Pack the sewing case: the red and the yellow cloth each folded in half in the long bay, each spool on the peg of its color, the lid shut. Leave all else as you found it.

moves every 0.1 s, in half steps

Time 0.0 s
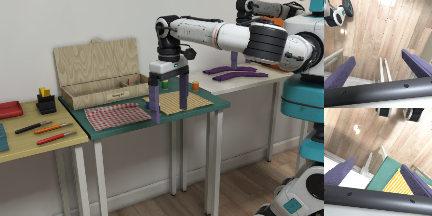C522 R591607639500600500437500422128e656555674 L508608497500600500437500422128e561543445

hold
R500494500 L500494500
R500482500e500482500 L500482500e500482500
R500464500e500464500 L500466500e500464500
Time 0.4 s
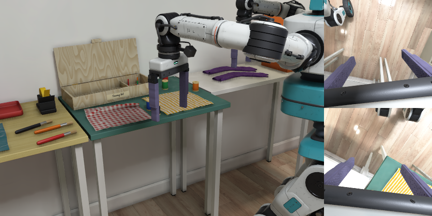C522 R591604639500600500437500422128e656553674 L508605497500600500437500422128e561542445

R500452500e500454500 L500452500e500456500
R500450500e498454499 L500450500e500458500
R500454500e500456500 L500454500e500460500
R500460500e500460500 L500460500e500460500
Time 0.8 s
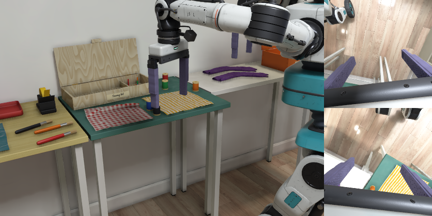C522 R591594639500600500437500422128e656543674 L508595497500600500437500422128e561533445

R500466500e500464500 L500464500e500460500
R500476500e502468501 L500474500e500462500
hold
hold
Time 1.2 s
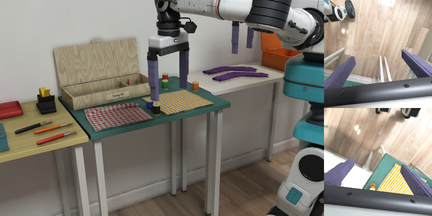C522 R592590639500600500437500422128e656537674 L508591497500600500437500422128e561526445

R500500500
hold
hold
B501500502
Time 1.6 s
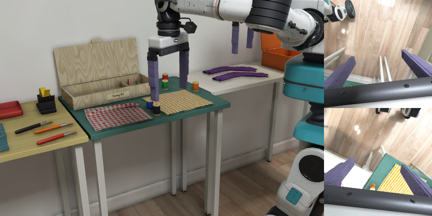C522 R591590639500600500437500422128e656537674 L508590497500600500437500422128e561526445

B508500512
B519500528
L498502499 B530501544
R495502502 B538502557
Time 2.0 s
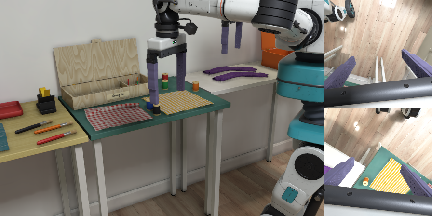C522 R575590638500600500445500416128e640537679 L506590489500600500445500416128e564526442

R497500498 B543503565
B545503567
R498500499 B543502563
L501500498 B537502555
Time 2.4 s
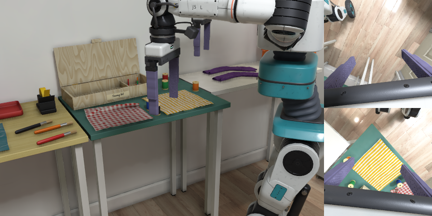C522 R542590632500600500463500407128e598537684 L504591472500600500463500407128e570525438

B528502543
L501500498 B517501527
R504498500 L502500501 B506500511
L501498503
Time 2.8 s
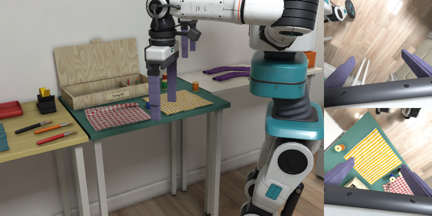C522 R531590628501600500469500405128e579537684 L504591466500600500469500405128e573526436

B500500501
R500500500 L500500500 B502500503
B504500505
B505500506
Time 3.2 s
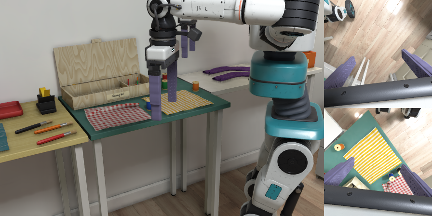C522 R530590627500600500470500405128e578537684 L504591465500600500470500405128e573526436

B506500508
B506500509
B507500510
B507500511
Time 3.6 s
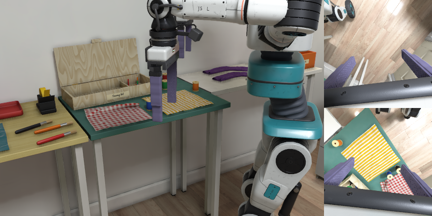C522 R526590626500600500473500404128e572537684 L504590463500600500473500404128e574526435

B508500512
B509500513
B509500514
B510500514
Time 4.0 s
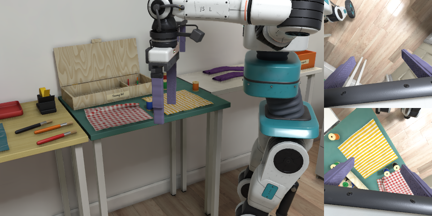C522 R520590623500600500477500403128e564537683 L505591459500600500477500403128e576526435

B510500515
B510500516
B510500516
B511500516
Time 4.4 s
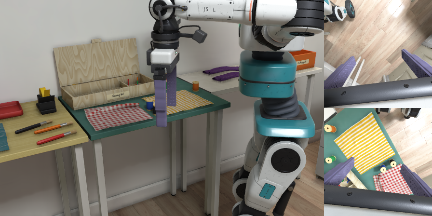C522 R513590620500600500482500402128e554537682 L506590455500600500481500402128e578526434

B511500516
B511501516
B510501516
B510500515
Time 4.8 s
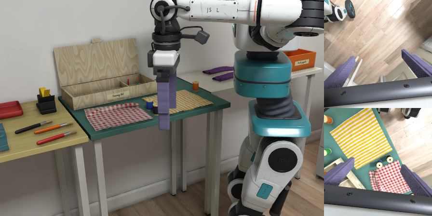C522 R505590615500600500486500401128e543537679 L507591451500600500486500401128e579526434

B510500515
B510500515
B510500514
B509500513
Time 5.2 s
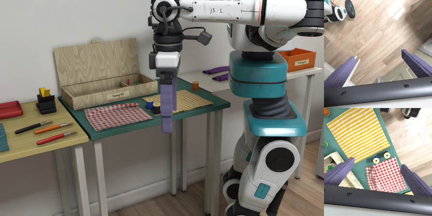C522 R499590612500600500491500400128e534537677 L507591448500600500491500400128e581526433

B508500513
B508500512
B507500510
B506500509
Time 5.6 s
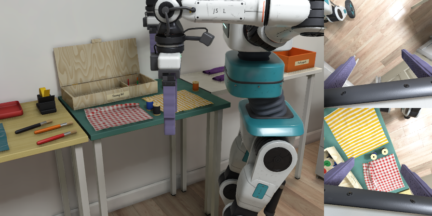C522 R495590609500600500494500400128e527537675 L508591445500600500494500400128e582526433

B505500508
B505500507
B504500506
B503500505
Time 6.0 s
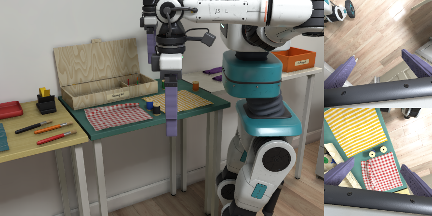C522 R491590606500600500496500400128e522537674 L509591443500600500496500400128e583526433

hold
B501500501
hold
hold
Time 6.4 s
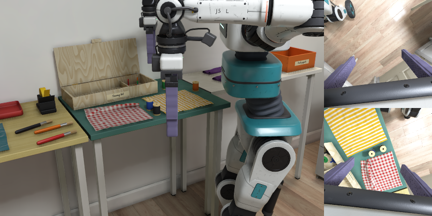C522 R491590606500600500497500400128e521537673 L509591443500600500496500400128e583526433

hold
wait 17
L497506501502498501500
L492516502504496500500e491528492
L484526505506496501500e486548488
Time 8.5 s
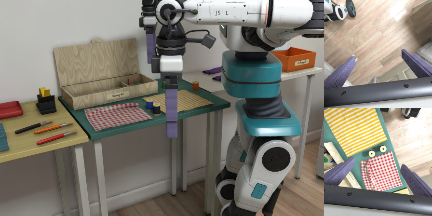C522 R491590606500600500497500400128e521537673 L508592443500600501498501400128e583528432

L477534508507494499500e475556488
L468540516507494499500e467566489
L457544527507494499500e449574492
L449544538505496498500e438574500
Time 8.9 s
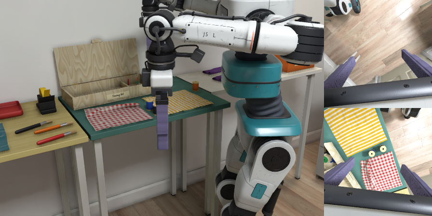C522 R491590606500600500497500400128e521537673 L501600447500600507502507400128e575542430

L441542547504500497500e428570505
L435532555e420560515
L432522560498504499500e414546523
L433512561494506499500e415534528
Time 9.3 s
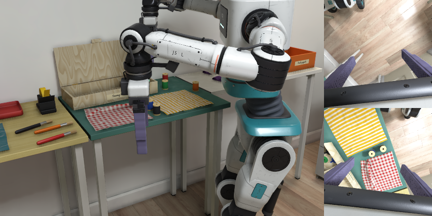C522 R491590606500600500497500400128e521537673 L488608458502600509501509400128e558556433

L437502559492506502500e420526533
L447496553491504504500e431516532
L458494543492504502500e446502527
L469492531494504503500
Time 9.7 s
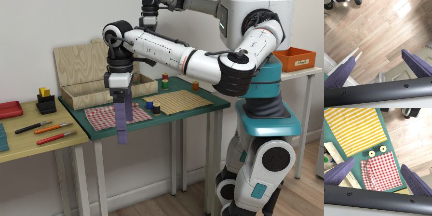C522 R491590606500600500497500400128e521537673 L476607470501600502498502400128e542559440

L481494517496502503500
L493498508
hold
hold
hold
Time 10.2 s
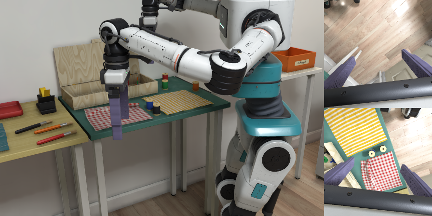C522 R491590606500600500497500400128e521537673 L473607472500600500497500400128e539559442

B498500506
B493500519
B488500534
R502498497 L505500496 B484499547
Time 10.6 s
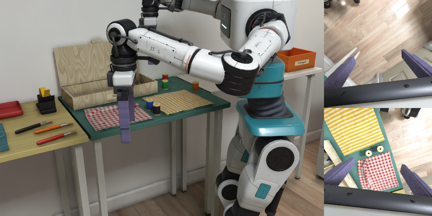C522 R491590601500600500502500400128e518537669 L481607466500600500502500400128e549559439

B480499557
B477499565
B475498570
R501500498 B474498573
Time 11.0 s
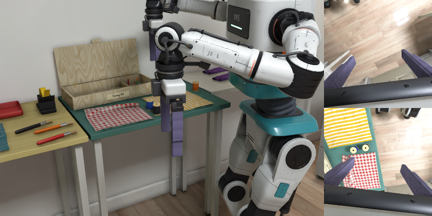C522 R497590581500600500521500402128e510537653 L513607446500600500521501402128e584559433

R500500500 B475498573
L500500500 B476499569
B478499562
B482499552
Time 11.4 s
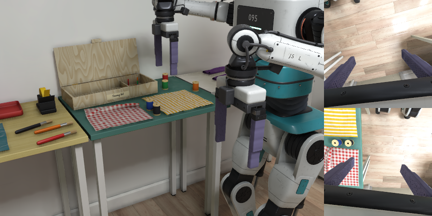C522 R507590561500600500541500409128e504537634 L550607433499600501541501409128e623559435

B486499541
B491499528
R499500502 L497500501 B496500513
R498500503 L495500502 B503500503
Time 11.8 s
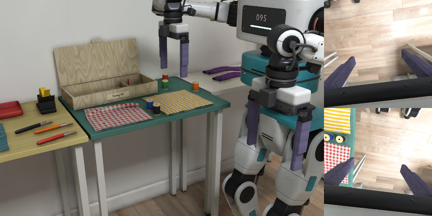C522 R512589553500600500549500413128e503537626 L567607430499600500549501413128e639559438

B514500499
B528500500
B540500500
B550500500
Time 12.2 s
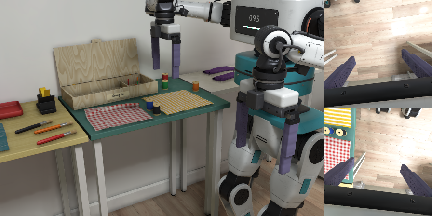C522 R503589548500600500549500413128e494537622 L557606425499600500549500413128e629559433

R498502499 B557500501
L500500500 B561500501
B562500501
B561500500
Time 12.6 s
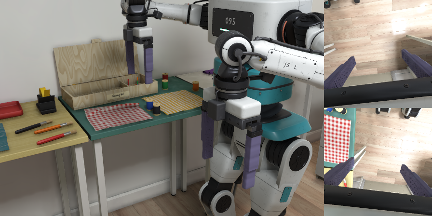C522 R480590535500600500549500413128e471537608 L535607412500600500549500413128e607559420

B557500500
B550500500
B540500501
B528500501
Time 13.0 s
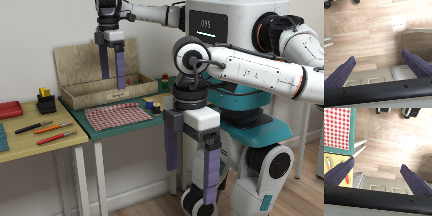C522 R460590524500600500549500413128e451537597 L515607401500600501549500413128e587559409

B515500500
B505500498
B500500494
B501500487
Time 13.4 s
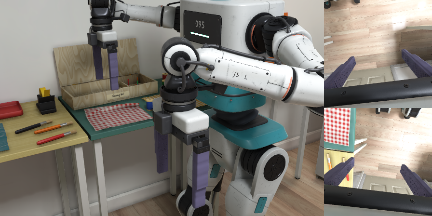C522 R457590523500600500549500413128e448537596 L511607399500600500549500413128e583559407

B503500478
L497502501 B505500471
R499500502 L497500501 B506500464
B507500457
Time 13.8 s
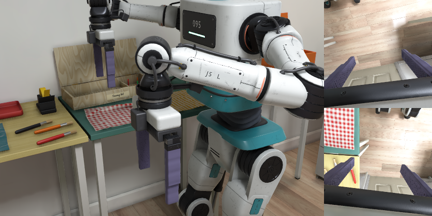C522 R454590531500600500541500409128e452537605 L497607404500600500541501409128e570559405

L497500501498502499500 B508500450
B508500444
L499500502500500500500 B509500439
R501500503 B510499434
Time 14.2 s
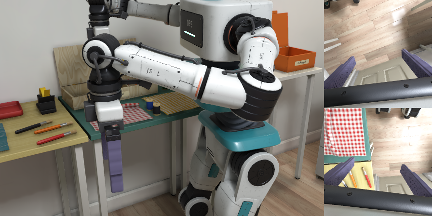C522 R451589549500600500525500403128e460537622 L472607415500600500525500403128e543559405

B511499430
B511499426
B511499423
L500500500 B511499420
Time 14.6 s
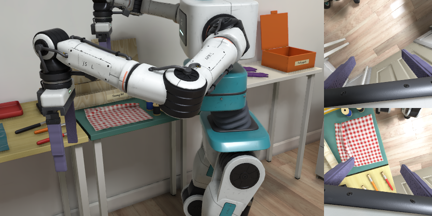C522 R450590572500600500503500400128e476537641 L441607438500600500503500400128e509559412

B512499418
B513499417
B513499417
B512499417
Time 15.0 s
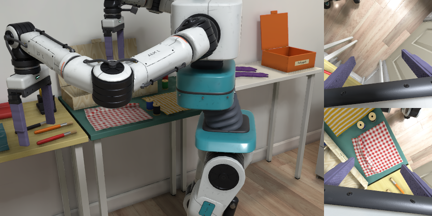C522 R456590598500600500478500402128e499537659 L414607470500600500478500403128e473559428

B511499418
B511499420
B512500423
B511500426
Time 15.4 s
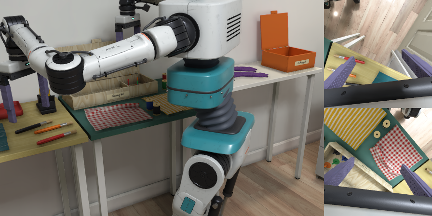C522 R469590621500600500455500411128e524537669 L396607507500600500455500411128e443559452

B510499430
B510499434
B509499439
B508500445
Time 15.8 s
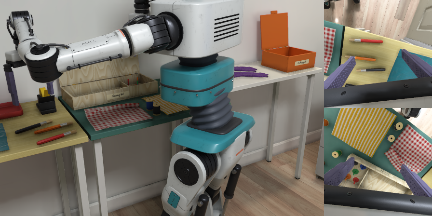C522 R482590637500600500438500422128e547537673 L388607540500600500438500422128e423559477

B507500451
B507500457
R498500499 L499500497 B506500464
B504500471
